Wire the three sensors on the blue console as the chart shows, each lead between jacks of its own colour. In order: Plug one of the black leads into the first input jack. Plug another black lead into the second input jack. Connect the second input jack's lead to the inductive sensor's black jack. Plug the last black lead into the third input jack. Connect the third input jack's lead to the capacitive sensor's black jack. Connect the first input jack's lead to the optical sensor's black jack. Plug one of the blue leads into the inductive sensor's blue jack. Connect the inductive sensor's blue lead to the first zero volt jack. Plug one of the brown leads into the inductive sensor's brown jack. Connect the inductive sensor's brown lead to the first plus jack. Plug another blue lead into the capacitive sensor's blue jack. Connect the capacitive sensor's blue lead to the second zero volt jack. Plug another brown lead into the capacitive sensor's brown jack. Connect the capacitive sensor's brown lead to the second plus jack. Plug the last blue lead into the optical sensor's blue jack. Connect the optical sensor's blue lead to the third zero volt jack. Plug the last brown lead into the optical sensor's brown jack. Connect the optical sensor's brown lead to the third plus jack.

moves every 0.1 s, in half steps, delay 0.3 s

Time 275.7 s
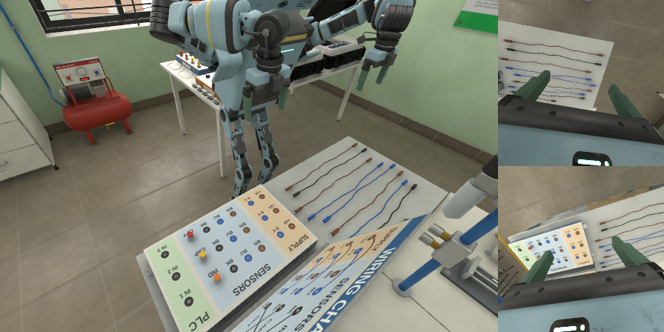C543 R520583398500600500583500556110e451534433 L620586457500600499583500555110e638533532

hold
Re502490506
Re507476514
Re509466519
Re512464523
Re514464523
Re516464525
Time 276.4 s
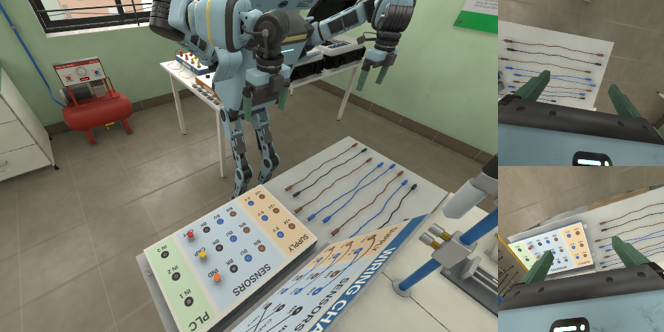C543 R520583398500600500583500556110e451532434 L620586457500600499583500555110e638534532

Re518464527
Re522466524
R496502498e518470523
R477522492502506500500e486504499
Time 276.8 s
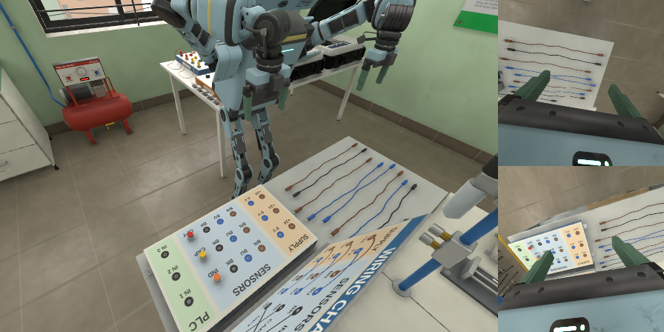C543 R520583398500600500583500556110e455522440 L620586457500600499583500555110e638534532

R451556486506512500500e448552470
R420590482510520495500e411584462
R399616483512526493500e398592475
R386642498517534489500
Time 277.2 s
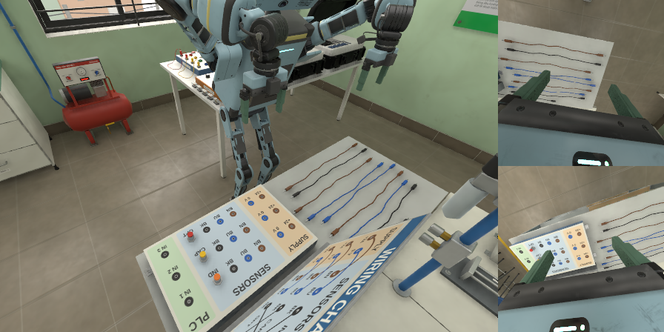C543 R516587397500600501585499553110e456520442 L621586457500600499583500555110e638533532

R383662517523538484500
R392674536526542478500
R408682553528544474500
R435682565528546474500
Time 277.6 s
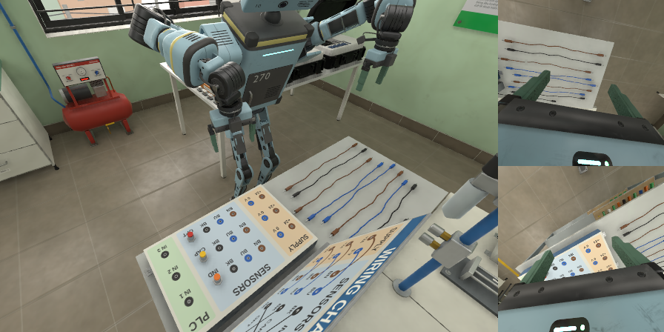C543 R494614395509599512594488532110e435539437 L620586457500600499583500555110e638534532

R455676571528546474500
R469674574526548474500e449656572
R485670571526548478500e469650574
R495676575529552480500
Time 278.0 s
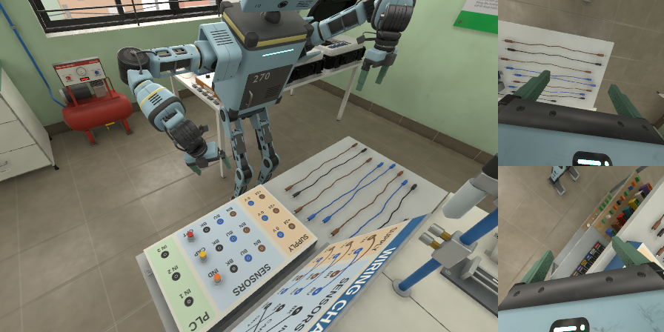C543 R475658408537589526593464490110e409578448 L620586457500600499583500555110e638534532

R494686579529556486500
R486692587531560492500
R477686594534560498500
R464678609536560503500
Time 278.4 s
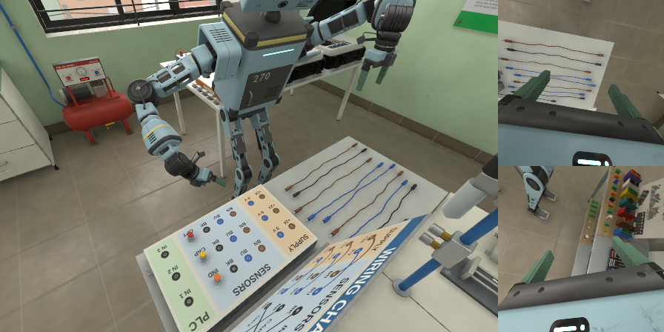C543 R473692422558577526577457453110e405603460 L620586457500600499583500555110e638534532

R449666626537558507500
R442642635537554511500
R444610634535546514500
R453580622529536512500
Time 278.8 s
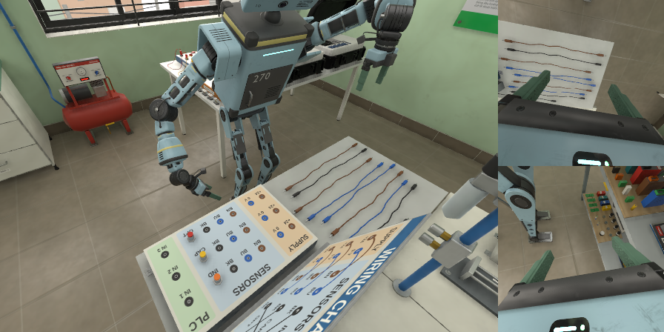C543 R467732444569570517546475415110e413631480 L620586457500600499583500555110e638534532

R465552595523526508500
R477530564515518507500
R488514529506508504500
R496504506
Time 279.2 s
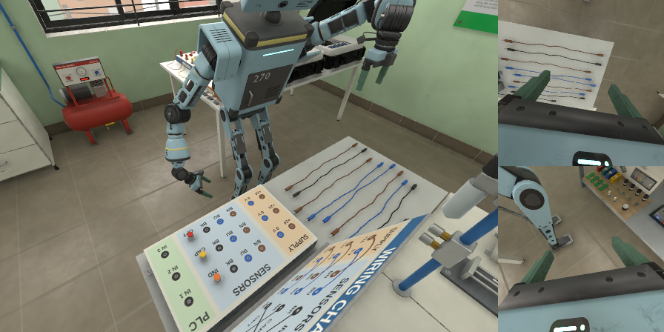C543 R456754472568572512518500402110e423643496 L620586457500600499583500555110e638534532

hold
hold
hold
L498500500500498502500
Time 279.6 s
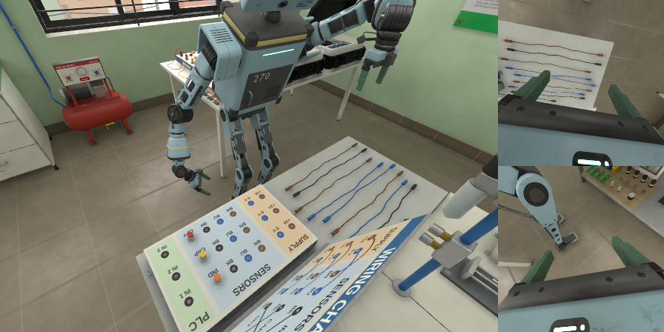C543 R454757478568573511512504401110e425645499 L620586457500600499583500555110e638534532

L494502498500496504500
L490504499498492506500
L486504499499488510500
L482504499499484514500
L478504498499482516500
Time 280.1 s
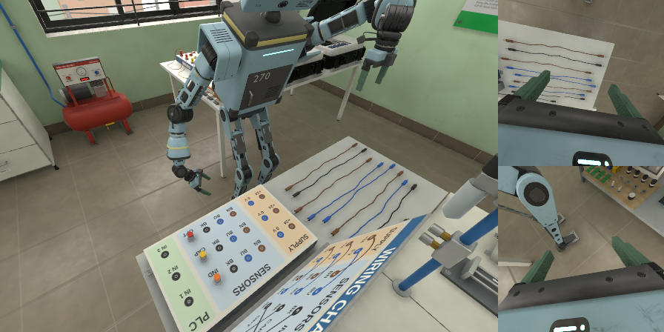C543 R454757478568573512512505401110e425645499 L620586456499600499583501556110e639534532

L474504496499478520500e506506504
L471502494500474524500e506504506
L468502494500470526500e508506505
L466500494502468530500e510510505
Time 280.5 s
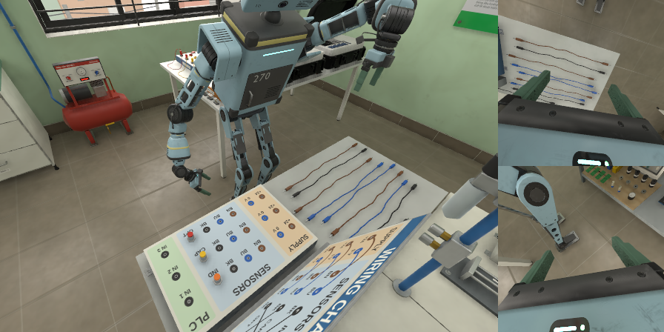C543 R454757478568573512512505401110e425645499 L615587456488599498574511567110e640536532

L461496493506464534500e511512507
L459492491509460535500e511512507
L459486489511456537500e513514507
L461482489513454541500e515516509
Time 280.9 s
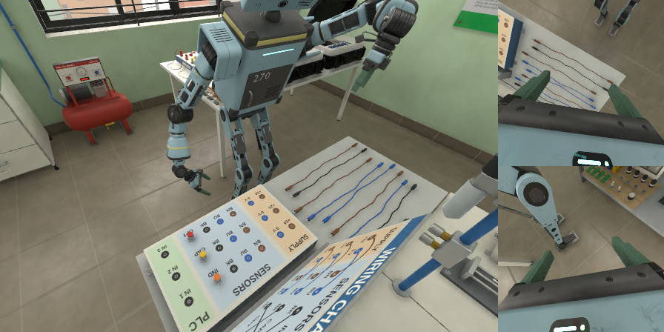C543 R454757478568573512512505401110e425645499 L608587455468595494552523582110e642537534

L461476487517452545500e515518507
L465474483522450549500e515518509
L468466480526448552500e515518509
L474460478530446556500e515518509
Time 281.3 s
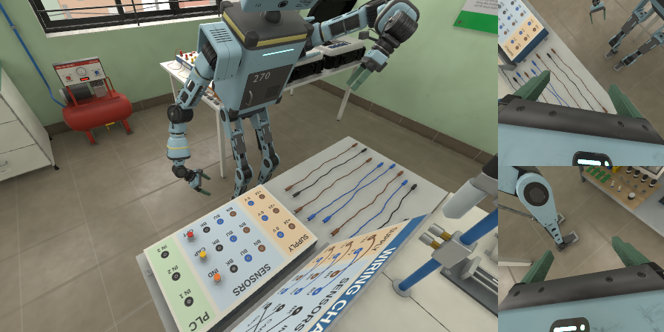C543 R454757478568573512512504401110e425645499 L600584453448584488520526595110e644539535

L482458475536446560500
L490452473541446561500
L498450470545448565500
L508450467549450569500
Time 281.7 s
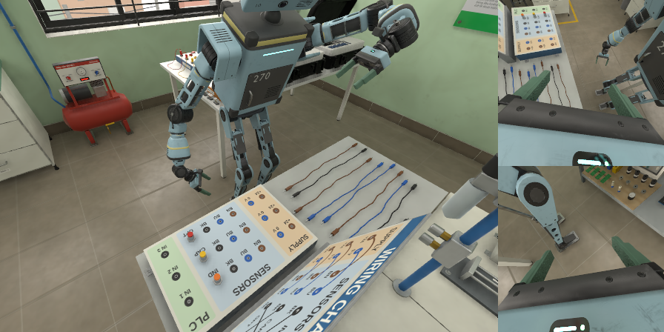C543 R454757478568573512512505401110e425645499 L592576448423559475470500595110e648544538

L519450464553452572500
L531452464556454576500
L543458463558456580500e515520519
L553464462560458584500e513518519
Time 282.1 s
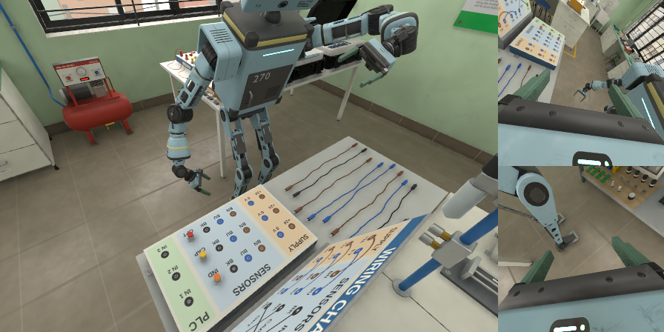C543 R454757478568573512512505401110e424645499 L592567442414533461449455574110e651548540

L564470463560462584500
L574482465563466590500
L580488468561468594500
L584500472559470594500
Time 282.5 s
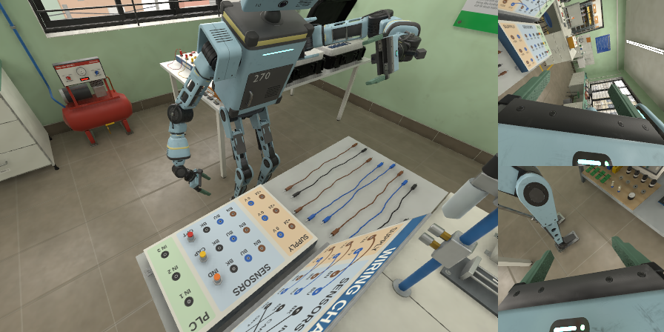C543 R454757477568573512512504401110e425645499 L603556433422501438482404521110e654554544

L588512476559472598500
L589524482555476598500
L589534488553478600500
L584544492551478601500
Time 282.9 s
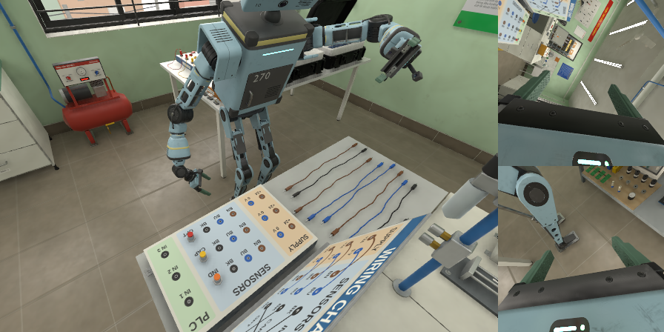C543 R454757478568573512512505401110e425645499 L618554427441487421542411483110e656557547

L580554496549478601500
L574562503545478601500
L569568509543478601500
L559572514541478601500
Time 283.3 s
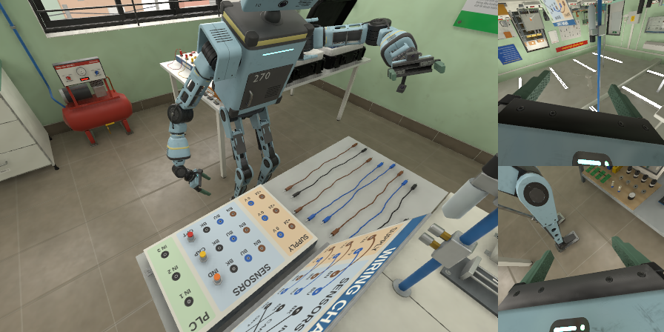C543 R454757478568573512512504401110e425645499 L637561424466488407592476470110e658562552

L551574518537478600500
L542576523535478596500e507514520
L536576529535478592500e505506520
L533574534534476588500e505510520
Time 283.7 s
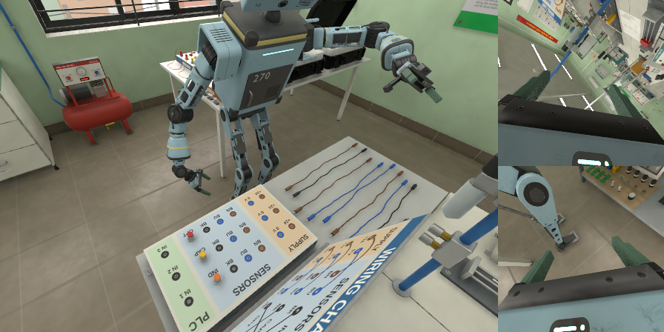C543 R454757478568573512512504401110e425645499 L652576425486503401583555490110e660566556

L531580542536474586500
L527572546538474581500
L522568551536474576500
L514566553535474570500
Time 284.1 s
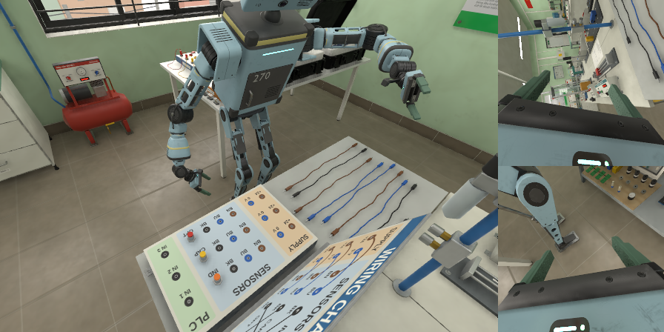C543 R454757478568573512512505401110e425645499 L661595432494526404518595525110e661570563

L506558554533476568500
L500548552531478562500e502516522
L496542550530480558500e501518520
L491534547526482552500
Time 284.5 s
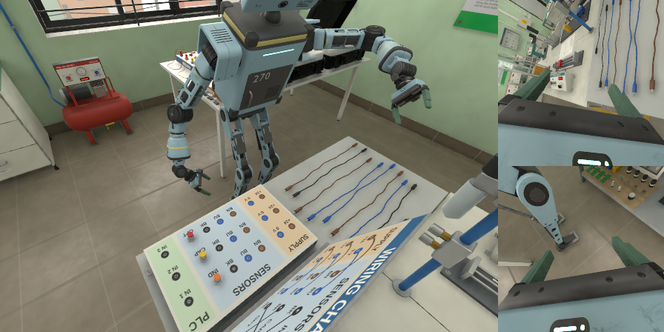C543 R454757478568573512512505401110e425645499 L665608442492545411465582545110e662572567

L487528543523484546500
L487520539521486543500
L488518535521488537500
L490514531518488531500
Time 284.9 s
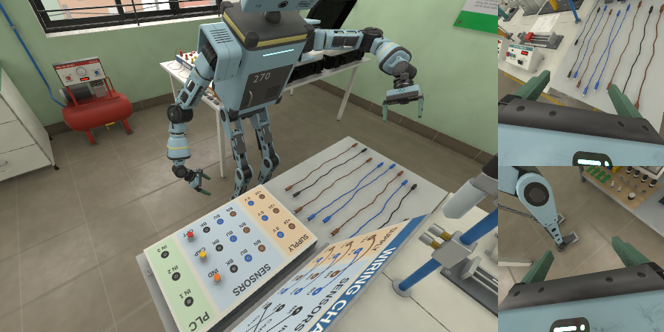C543 R454757478568573512512505401110e424645499 L664618454481559422425542551110e662575573

L490510525514490527500
L489506521512494523500
L493504517509496517500
L495504510507496512500
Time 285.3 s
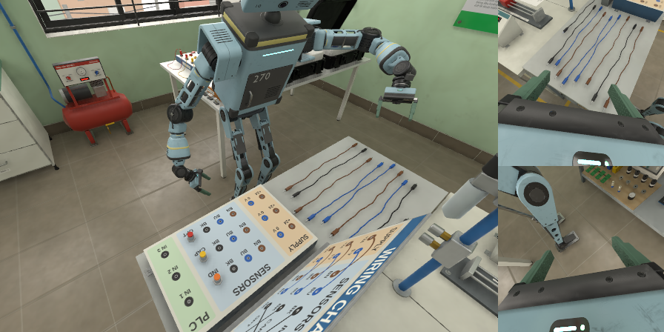C543 R454757478568573512512504401110e424645499 L662622461471564428413514547110e662576576

hold
L498500502
hold
hold
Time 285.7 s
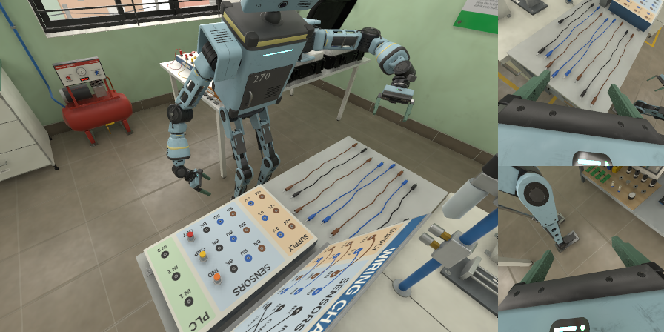C543 R454757478568573512512504401110e424645499 L660623465466564431410500544110e662576577

hold
B502501496
B507503486
B514505471
B521507456
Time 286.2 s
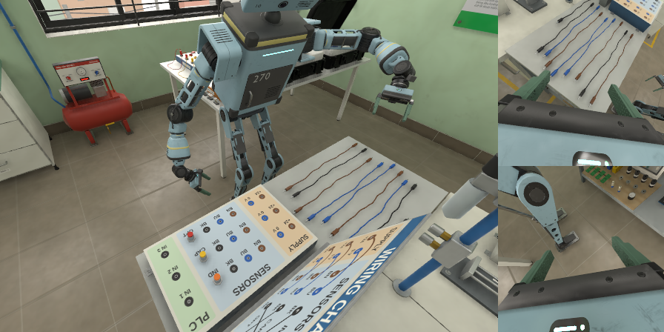C543 R454757478568573512512504401110e425645499 L660623465466564431410500544110e662576576

L504504496 B527509444
B532510436
B535510431
B534510430
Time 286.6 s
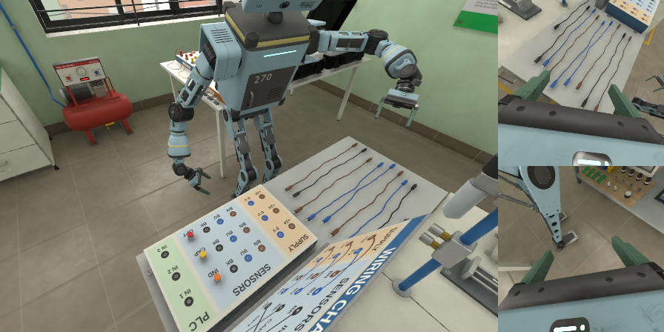C543 R453757480568573505502504400110e427645506 L657623446460564435415500553110e672576553

B533510432
B530510438
B525509448
B519506461
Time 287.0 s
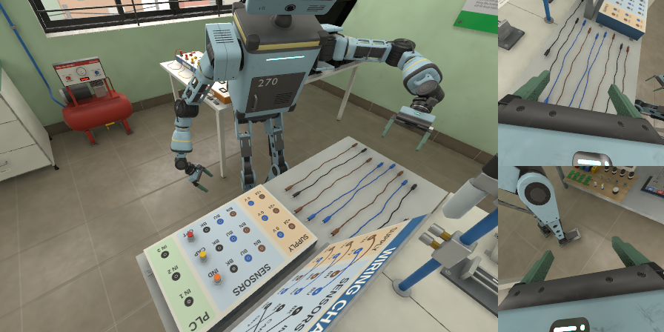C543 R453756484568573492484505401110e430645513 L647623414448564444426500568110e680576521

B512504475
B505502489
hold
hold
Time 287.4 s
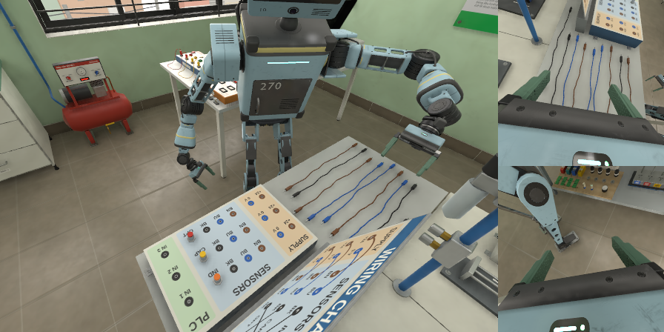C543 R453756488566573481468505405110e436645520 L634623387440564453438500579110e683576488

L509518491500498500460 B500500499
L520540478500496500460
L532562468500492500460
L541576463500488500460
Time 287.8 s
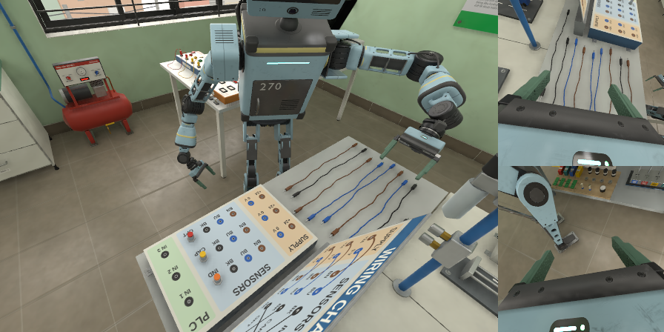C543 R453757489566573480466504406110e436645521 L631623384439564453440501580110e683577483

L547588456500484500460
L551596450500482500500
L548594448500482500500
L541580455498486498500
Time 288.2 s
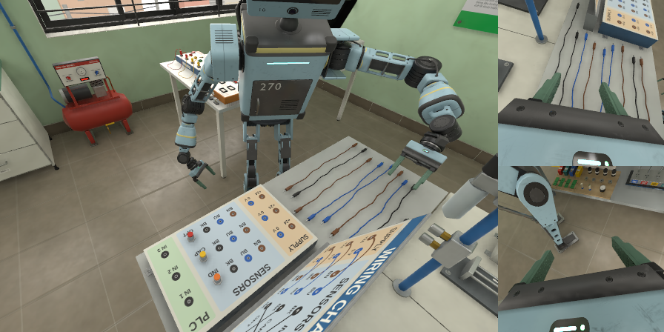C543 R453757489566573480466505406110e436645521 L639637377442564450434500575058e680584477

L529562464
L520544474
L511522485
hold
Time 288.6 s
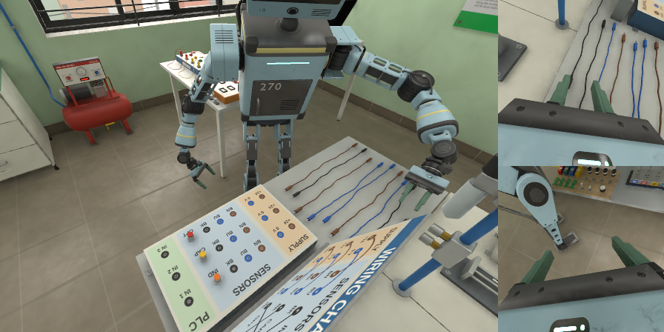C543 R453757489565573480466505406110e436645521 L648656366448564444427500568040e673595469

hold
hold
L491514493502500502487
L483526485e479528483
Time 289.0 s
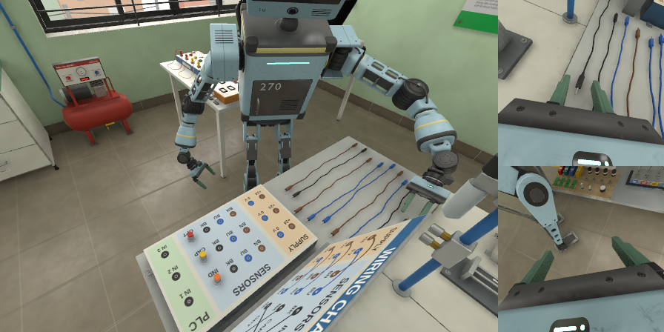C543 R453757489565573480466505406110e436645521 L650660364448564443426501568040e671598467

L485534487e477532488
L494530494
L498518498
L500512502
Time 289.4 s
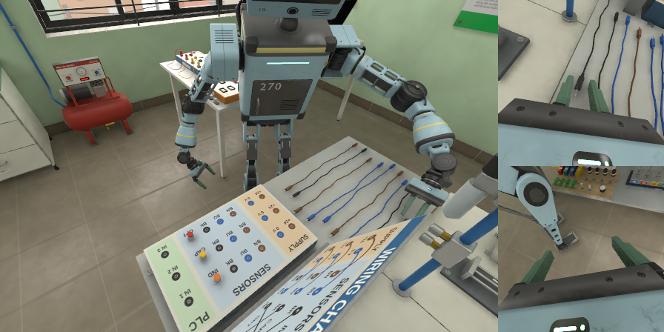C543 R453757489566573480466505406110e436645522 L648663362448564444427499568027e668600465

L500506500
hold
hold
L500506500502500500473
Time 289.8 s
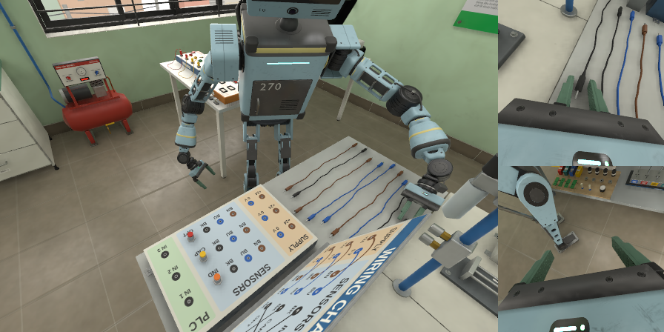C543 R453757489566573480466504406110e436645521 L648667361448564444426500568027e666604463

hold
hold
hold
hold
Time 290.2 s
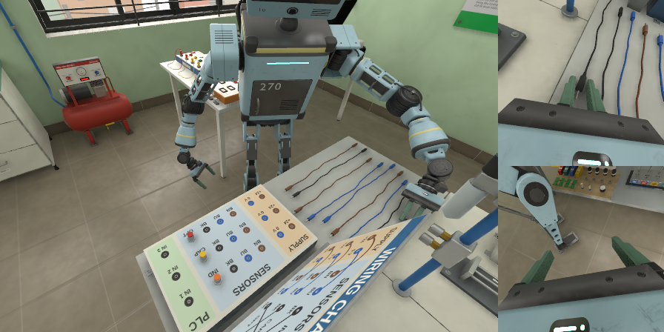C543 R453757489566573480466505406110e436645521 L648667361448564443426500567014e666604463

hold
L509494515
L528482528
L555476542
L572482555
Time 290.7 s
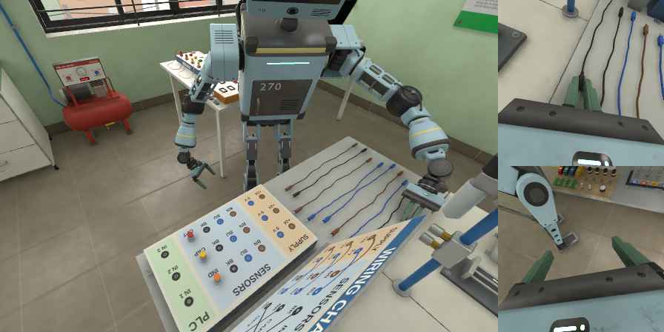C543 R453757489566573480466504406110e436645521 L648667361448564443426500567011e666604463

L581490564
L585494568
L585498568
L587500566
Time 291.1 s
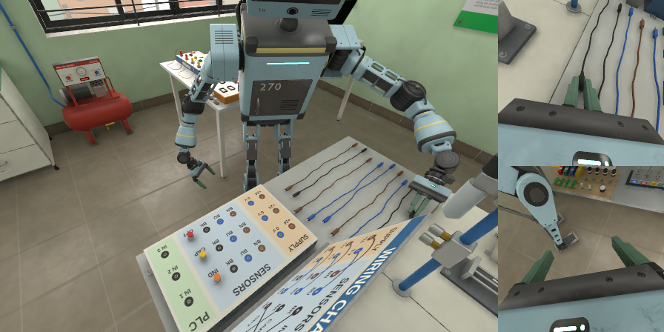C543 R453757489566573480466504406110e436645522 L661663372448564444426499567011e675600475

L583506564
L576512559
L557516546500498500500e501516518
L540518531e497520510
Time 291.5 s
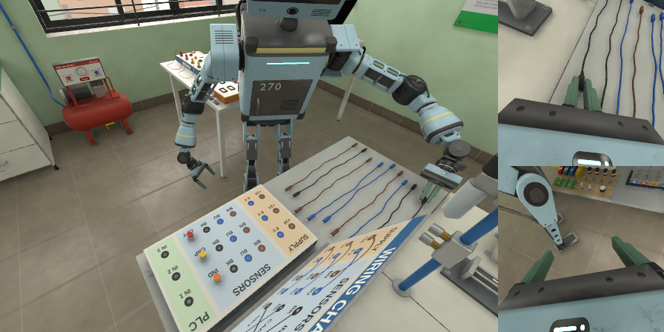C543 R453757489566573480466504406110e436645521 L677663384448564444426499568011e679600482

L519514517
L504506504
hold
hold
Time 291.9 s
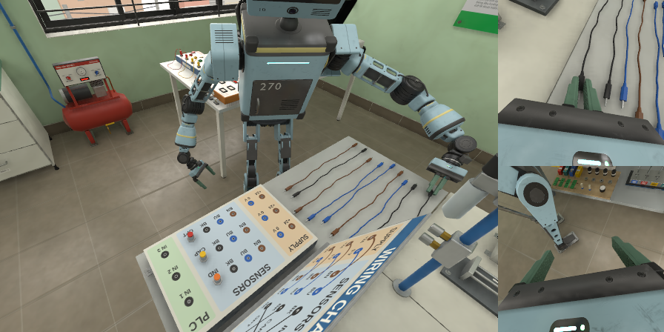C543 R453757489566573480466504406110e436645521 L691667395448564443426499567011e680603486

L500500500500500500517
hold
hold
hold
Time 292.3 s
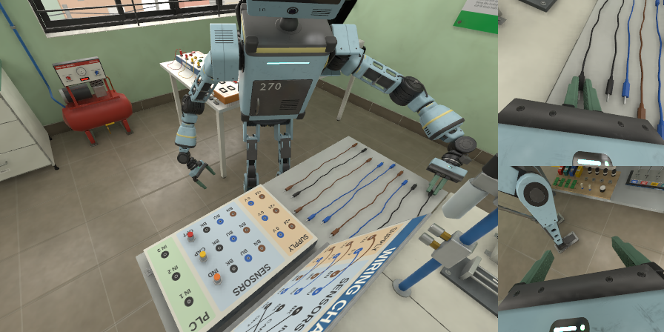C543 R453757489566573480466504406110e436645521 L691667395448564444426499567011e680603486

L500498502
L495486508
L485468515
L473444518
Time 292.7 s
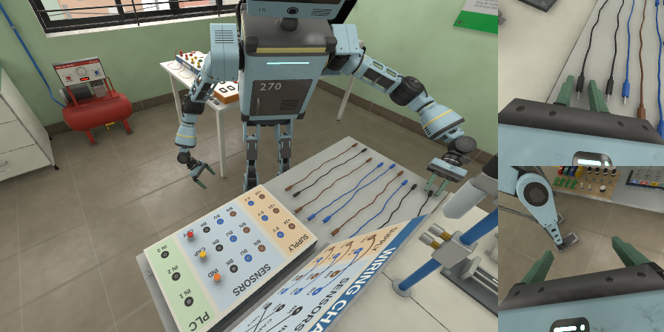C543 R453757489566573480466505406110e436645521 L691667395448564443426499567028e680603486

L461428511500498500512
L451418488500496500500
L445418464500494500500
L448426450500494500500
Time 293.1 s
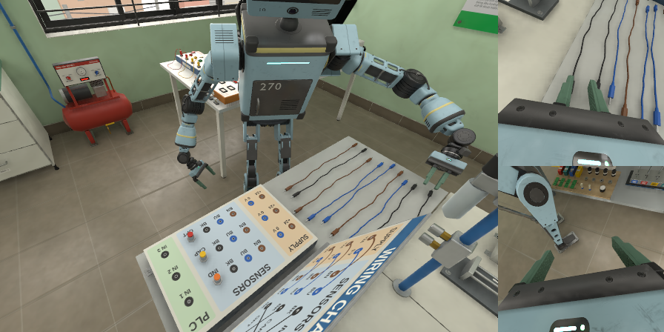C543 R453757489566573480466504406110e436645521 L687658398449564443425499567028e684598494

L456440449500494500500
L467456458
L476468472500498500500
L487484485
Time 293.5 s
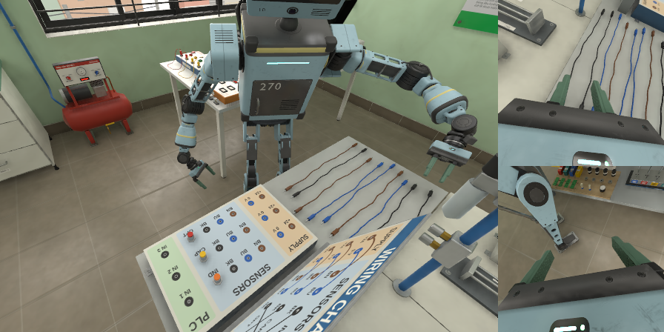C543 R453757489566573480466505406110e436645521 L675640389452565441422500563040e686590496

L496494494
hold
hold
hold
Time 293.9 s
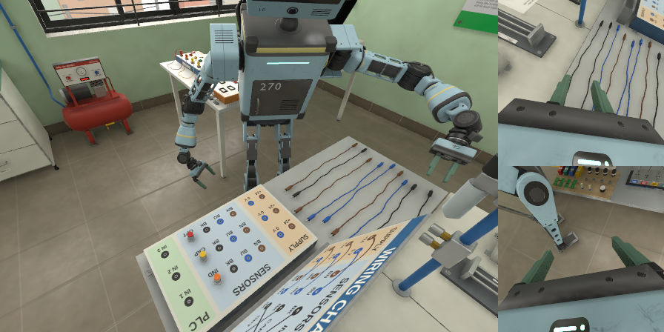C543 R453757489566573480466505406110e436645521 L672635385453565440422500562040e686590494

B501498500
B503495500
B505491501
B507486501
B508482500
B509479500
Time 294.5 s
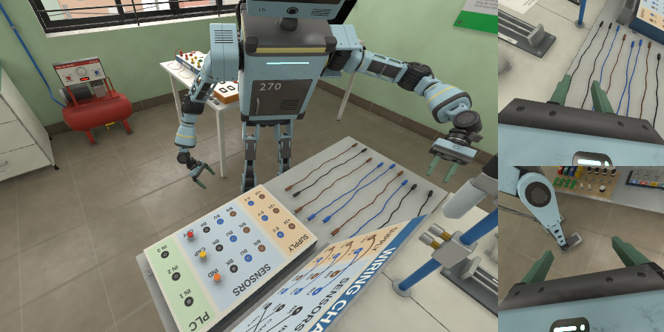C543 R452756488565573480466504406110e435645521 L671635385453565440422500562040e685590493

B511476501
B513474501
B514471501
B515468501
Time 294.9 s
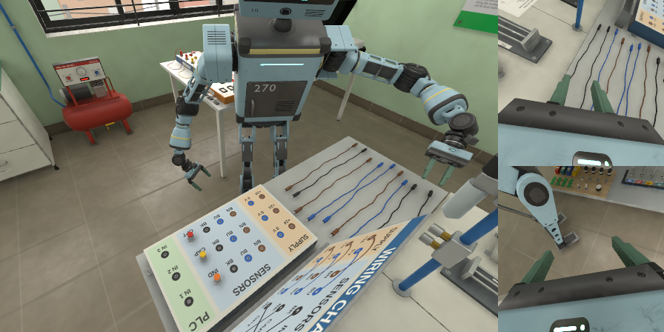C543 R445757484566573480466504406110e429645516 L664635381453565440421500562040e678590489

B516466501
B517464501
B518463501
B518462501
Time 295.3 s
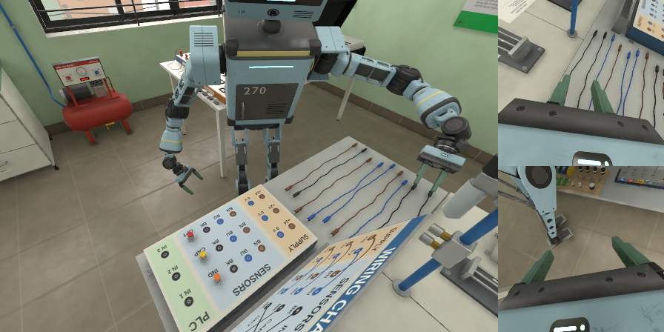C543 R433756476566573480467504406110e417645508 L653635374453565440421500562040e666590482

B518462501
B518462501
B517463501
B517463501
